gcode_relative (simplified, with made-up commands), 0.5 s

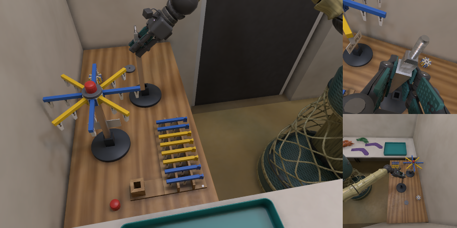R 899 -411 1008, 72 -15 -68, -20 -98 0, 19. Base. Camera 1056 313 1497, -24 -60 -76, -93 37 0

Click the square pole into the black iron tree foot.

G91 G1 X-3.3 Y-7.6 Z-2.3 A0.0 B0.0 C0.0 S0.0
